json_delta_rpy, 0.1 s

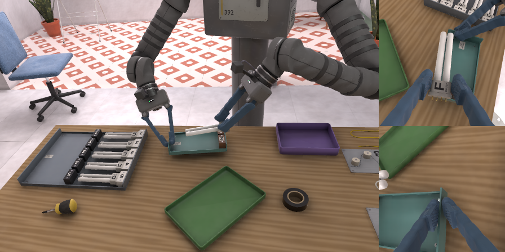R 550 -97 51, 41 53 -74, 57 -78 -25, 3. L 495 65 127, 36 -57 -74, -84 -54 0, 31. Camera 1140 320 624, -70 -40 -59, -43 90 -9

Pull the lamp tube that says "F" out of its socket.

{"right": {"position": {"x": -0.5, "y": -0.6, "z": -5.7}, "grip": 0.00}, "left": {"position": {"x": 19.2, "y": 9.1, "z": -5.9}, "rotation": {"roll": 0.3, "pitch": -0.2, "yaw": 2.6}, "grip": 0.17}}
